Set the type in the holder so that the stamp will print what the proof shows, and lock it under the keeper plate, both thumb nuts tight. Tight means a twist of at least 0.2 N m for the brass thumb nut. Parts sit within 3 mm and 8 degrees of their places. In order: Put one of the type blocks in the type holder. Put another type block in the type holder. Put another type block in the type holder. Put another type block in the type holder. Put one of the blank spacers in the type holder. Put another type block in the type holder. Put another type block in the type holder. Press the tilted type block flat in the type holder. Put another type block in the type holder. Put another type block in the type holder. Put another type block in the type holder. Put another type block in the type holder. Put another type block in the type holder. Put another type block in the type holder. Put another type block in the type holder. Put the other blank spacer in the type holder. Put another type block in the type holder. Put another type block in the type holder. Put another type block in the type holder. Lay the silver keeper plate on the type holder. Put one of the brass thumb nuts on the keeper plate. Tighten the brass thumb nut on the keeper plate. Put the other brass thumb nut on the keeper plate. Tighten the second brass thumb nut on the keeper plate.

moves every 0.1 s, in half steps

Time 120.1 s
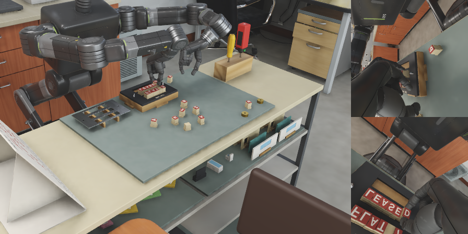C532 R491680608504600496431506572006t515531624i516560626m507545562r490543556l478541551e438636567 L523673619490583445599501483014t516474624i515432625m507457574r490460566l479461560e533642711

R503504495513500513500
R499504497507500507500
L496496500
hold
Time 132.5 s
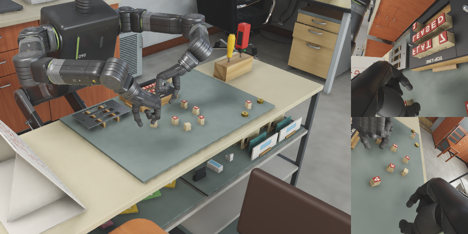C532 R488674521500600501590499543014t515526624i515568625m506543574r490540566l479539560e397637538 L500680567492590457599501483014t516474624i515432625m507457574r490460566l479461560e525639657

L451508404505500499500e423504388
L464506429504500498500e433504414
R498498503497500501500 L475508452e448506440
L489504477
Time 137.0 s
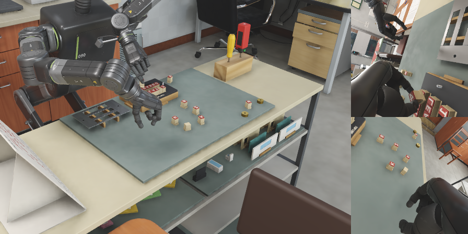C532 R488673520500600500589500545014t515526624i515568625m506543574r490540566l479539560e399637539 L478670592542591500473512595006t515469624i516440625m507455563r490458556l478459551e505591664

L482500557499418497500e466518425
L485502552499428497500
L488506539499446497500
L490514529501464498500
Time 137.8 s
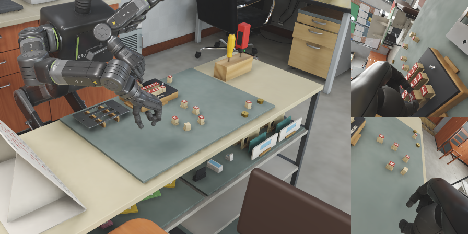C532 R488674520500600500589500545014t515526624i515568625m506543574r490540566l479539560e399637539 L474678603538591520430514570006t515469624i516440625m507455563r490458556l478459551e496595648

hold
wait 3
L501498503
L502498504
L503498507t503485495r500499500
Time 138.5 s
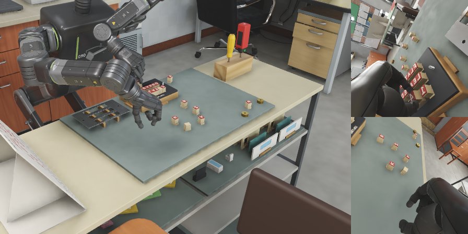C532 R488674520500600500589500545014t515526624i515568625m506543574r490540566l479539560e399637539 L474677603538591520430514570006t515469624i516440625m507455563r490458556l478459551e496595647

hold
L501498503
hold
hold
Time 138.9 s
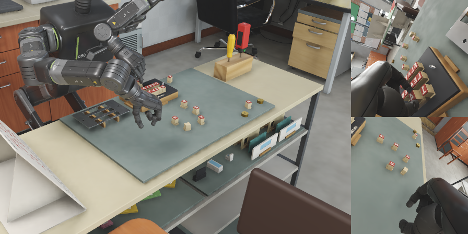C532 R488674520500600500589500545014t515526624i515568625m506543574r490540566l479539560e399637539 L475677603538591520430514570006t516469624i516440625m507455563r490457556l478459551e496595648

L499500502
L498502499
L498504496499500502500
L498506496
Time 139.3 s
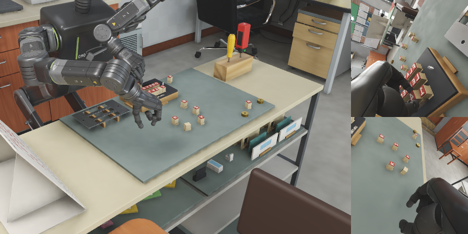C532 R488674520500600500589500545014t515526624i515568625m506543574r490540566l479539560e399637539 L474678602537591519430513570006t516469624i516440625m507455563r490457556l478459551e496596647

L498508499
L498506503
L498502503501500503500
L498500503506500506500
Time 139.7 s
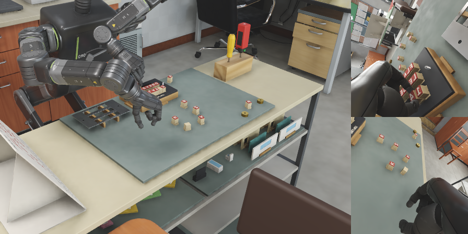C532 R488674520500600500589500545014t515526624i515568625m506543574r490540566l479539560e399637539 L474680602536591520430512571006t516469624i516440625m507455563r490457556l478459551e496597646

L503500499512500512500
L505502496514500516500
L505504496512500512500
L501502498507500507500t501486496
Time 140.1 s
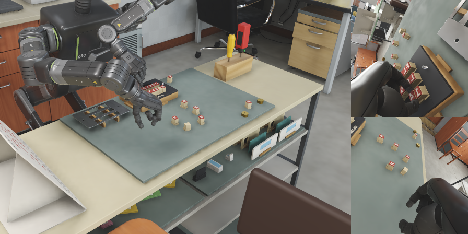C532 R488674520500600500589500545014t515526624i515568625m506543574r490540566l479539560e399637539 L474681602529592528430500571006t516468624i516440625m507455563r490457556l478459551e500599647

hold
L499498502
hold
hold
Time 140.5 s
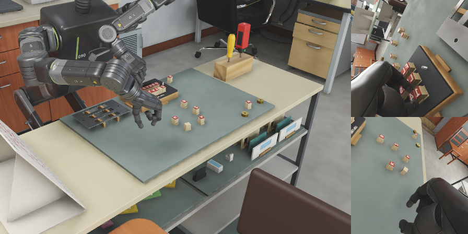C532 R488674520500600500589500545014t515526624i515568625m506543574r490540566l479539560e399637538 L474681601528592528430499571006t515469624i516440625m507455563r490457556l478459551e500600647

hold
R519504519 L499500502t501491498i502509498
R540510534 Lt500498500i500502500
R567516552 Lt500501500i500499500
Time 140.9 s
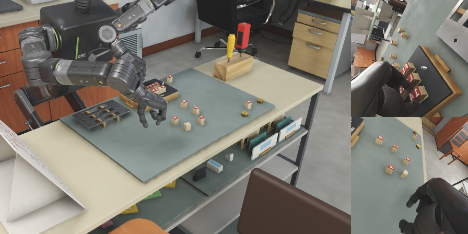C532 R493675524500600500589500545014t515526624i515568625m506543574r490540566l479539560e402638539 L474681601528592528430499571007t515469624i516439626m507455563r490457556l478459551e500600647

R583520564 Lt500502500
R593526573e580508537 L500498504t500502499i500498499
R593524573e582506546 L499498506t500502500i500498500
R585520568e579506548 L497490505t500503500i499496500
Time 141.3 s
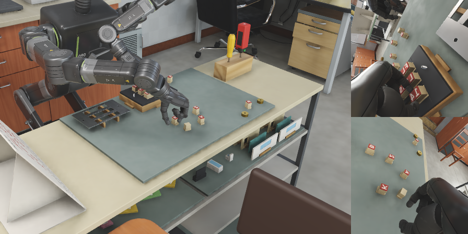C532 R512680538500600501589500545014t515526624i515568625m506543574r490540566l479539560e416639546 L474681602528592528430499571011t515472624i515436625m507455563r490457556l478459551e500599647

R574516559 L497482505i499496500m500501503r500501502l500501501
R554512542 L498466503t500501500i500497500m500501505e500484516
R534510528 L503458499i500498500m500501504r500502506l500502505e500476523
R514506516 L522462490497502501500m499500507r500500504l500500504e516488528
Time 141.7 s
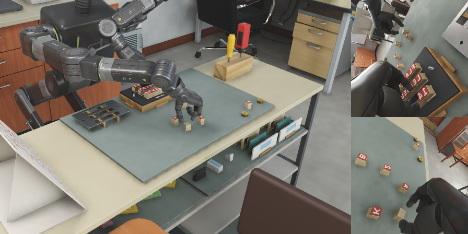C532 R522683546500600500589500545014t515526624i515568625m506543574r490540566l479539560e427640555 L475675602528592528430499571014t515474624i515433625m507456567r490459560l478460554e499596650

L547472477496506502500t500501500r500501503l501501503e535504535
R499498502 L578476461495510504500m500500505r500500502l501500502e550514545
L600474451494514506500m500500502r500500502
L613466445493514507500m500500502r500500502l500500502
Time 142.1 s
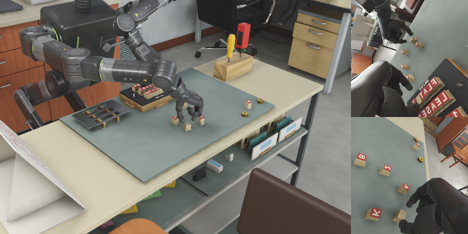C532 R522684546500600500589500545014t515526624i515568625m506543574r490540566l479539560e428641555 L491670593526594523435500576015t515474624i515432625m506457573r490459563l479460557e508598659

L619466444493516507500r500500502l500500502
L620466442493516507500r500500502e545532541
L618466441491516506500r500500502l500500501e535530531
L615466441491516506500e528530519
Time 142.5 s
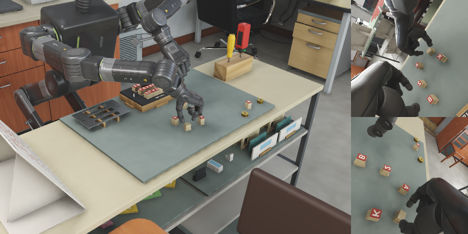C532 R522684546500600500589500545014t515526624i515568625m506543574r490540566l479539560e428641555 L515663581523596516444499583015t515474624i515432625m506457574r490459566l478461559e517604667

L615466441493516507500
L604470449493514507500
L588474455494512506500
L565480467495510504500
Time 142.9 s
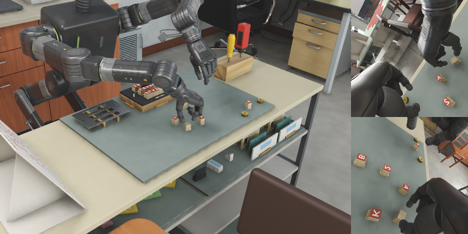C532 R522684546500600500589500545014t515526624i515568625m506543574r490540566l479539560e428641555 L536658572519597511451499587015t515474624i515432625m506457574r490459566l478461559e521611667

L542486477496506502500
L519492488
hold
hold
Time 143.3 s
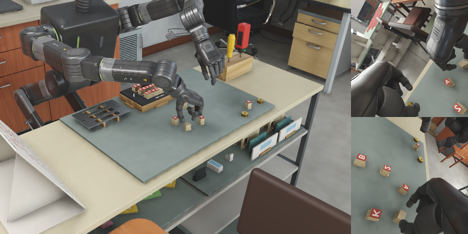C532 R522684546500600500589500545014t515526624i515568625m506543574r490540566l479539560e428641555 L540657569519598510453500588015t515474624i515432625m506457574r490459566l478461559e522613666

hold
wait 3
R496498500 L496496500
hold
hold
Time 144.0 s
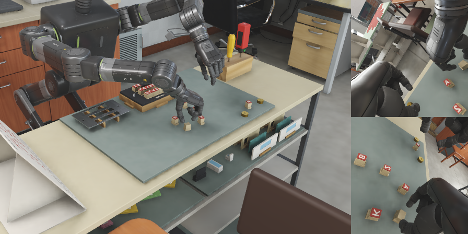C532 R522684546500600500589500545014t515526624i515568625m506543574r490540566l479539560e428641555 L540657569519598510453500588015t515474624i515432625m506457574r490459566l478461559e521613665

R496498502
hold
hold
R496514502t500504500i500496500
R498528503
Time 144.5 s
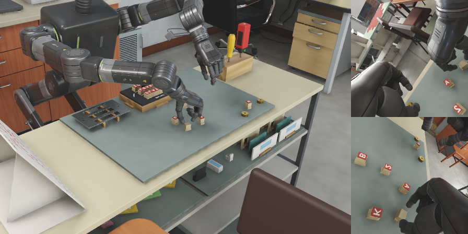C532 R522686546500600500589500545012t515528624i515566625m506543574r490540566l479539560e427641554 L540657569519598510453500588015t515474624i515432625m506457574r490459566l478461559e521613665

R498526503i500495500
R498512503t500503500i500495500
Rt500503500i500495500
Ri500499500 L496496502
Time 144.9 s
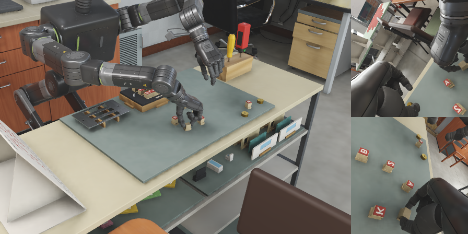C532 R522688546500600500589500545007t515531624i515562626m506543574r490540566l479539560e427643554 L539657569519598510453500588015t515474624i515432625m506457574r490459566l478461559e521613665

Rt501503499i501495498
R497494501t501509497i502489496m500500497r500500497l500500498
R496472502t501514495i502484494l501500497
R495446504i502486495m500500497r500500497
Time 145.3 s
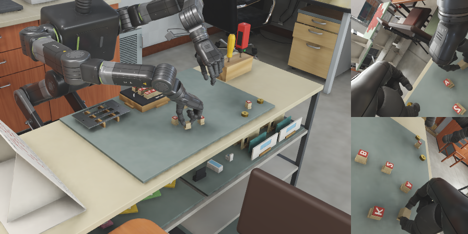C532 R522685546500600500589500545005t515531624i516560625m506544571r490540563l479539557e427643554 L539657569519598510453500588015t515474624i515432625m506457574r490459566l478461559e521613665

R488442516501508498500t501514496m500500497r500500497l501501497
R477456530501518498500m500500497r500500497
R463476545499528497500m500500497r500500497l500500498e432470454
R457490556500534496500m500500497r500500497l500500498e424460459
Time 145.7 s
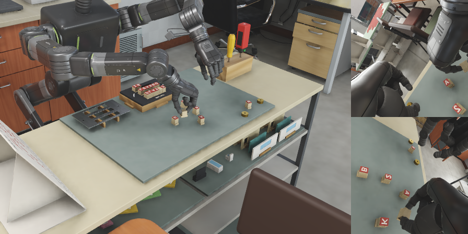C532 R517678553502600500595499532005t515532624i516560625m506544568r490540560l479540555e419637548 L539657569519598510453500588015t515474624i515432625m506457574r490459566l478461559e521613666

R449494568502538497500
R445482579503544495500m500500497r500501497l500501498
R440472587503550495500
R435470591501552494500m500500497l500501498
